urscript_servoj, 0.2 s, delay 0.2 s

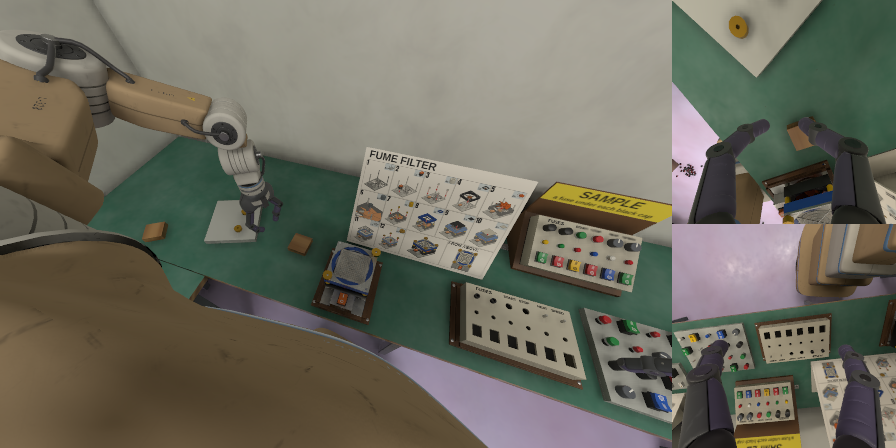R joints 146 60 -128 135 -80 26 69, 271 -364 312, 0 0 -100, 0 100 0, 126, tips 0 -74 146, 0 74 147. L joints 98 58 -124 110 -63 -6 -54, 321 390 107, 0 0 -100, 97 -23 0, 33, tips 0 25 146, 0 -25 147. Torso joints 587. Base. Head 28 55. Camera 80 34 645, 50 27 -82, 47 -88 0
servoj([2.5564, 1.0439, -2.2426, 2.3605, -1.4011, 0.4603, 1.1965]) # right
rq_move(0) # right
set_thumb([0.000, -0.074, 0.146]) # right
set_index([0.000, 0.074, 0.147]) # right
servoj([1.7025, 1.0205, -2.1581, 1.9261, -1.0930, -0.0975, -0.9380]) # left
rq_move(188) # left
set_thumb([0.000, 0.025, 0.146]) # left
set_index([0.000, -0.025, 0.147]) # left
set_torso([0.587])
set_base([0.000, 0.000, 0.0000])
set_head([0.4903, 0.9595])

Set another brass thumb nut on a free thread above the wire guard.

servoj([2.5555, 1.0418, -2.2424, 2.3593, -1.4012, 0.4601, 1.1967]) # right
servoj([1.6339, 1.1190, -2.1419, 1.5010, -1.0499, 0.0561, -0.9442]) # left
set_index([0.000, -0.024, 0.146]) # left
